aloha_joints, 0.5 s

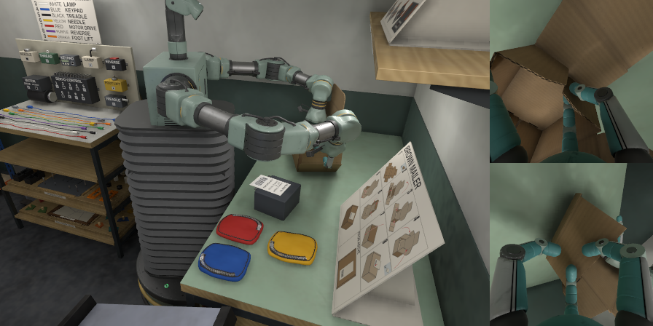R joints 87 46 -92 84 -74 73 95, 554 -151 120, -1 69 -73, -1 73 69, 36, tips 0 -26 133, 23 13 132, -22 13 132. L joints 85 23 -91 77 -124 107 95, 562 118 47, -7 -1 -100, 26 96 -3, 69, tips 0 5 145, 100 -54 126, -4 -8 146. Torso joints 309. Base. Camera 282 -1164 645, -1 87 -49, 100 2 1
[1.489, 0.393, -1.585, 1.337, -2.168, 1.867, 1.652, 0.48, 0.000, 0.005, 0.145, 0.100, -0.054, 0.126, -0.004, -0.008, 0.146, 1.512, 0.802, -1.601, 1.461, -1.291, 1.277, 1.659, 0.25, 0.000, -0.026, 0.133, 0.023, 0.013, 0.132, -0.022, 0.013, 0.132, 0.309, 0.000, 0.000, 0.000]

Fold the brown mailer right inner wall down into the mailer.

[1.484, 0.392, -1.587, 1.341, -2.179, 1.859, 1.668, 0.47, 0.000, -0.009, 0.136, 0.096, -0.054, 0.128, 0.004, 0.003, 0.140, 1.613, 0.646, -1.727, 1.517, -1.490, 1.253, 1.944, 0.25, 0.000, -0.026, 0.133, 0.023, 0.013, 0.132, -0.023, 0.014, 0.132, 0.309, 0.000, 0.000, 0.000]
